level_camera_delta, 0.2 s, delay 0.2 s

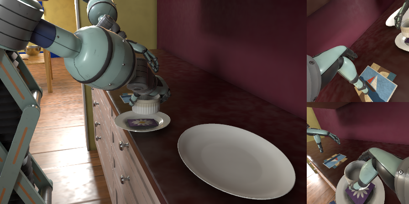R -25 297 889, -32 74 59, 80 -12 59, 82, tips 15 1 124, 21 98 125, 4 97 125, -13 92 122. L -48 277 1155, 18 98 -2, -97 18 13, 96, tips 15 12 123, 21 -106 124, 4 -107 125, -13 -107 122. Camera 386, 0 33 94, 100 0 0

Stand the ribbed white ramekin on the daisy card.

R483500492500498500485t502523500i499485502m500495500r500498500 L500500500t500499501i500500501m500500500r500501500
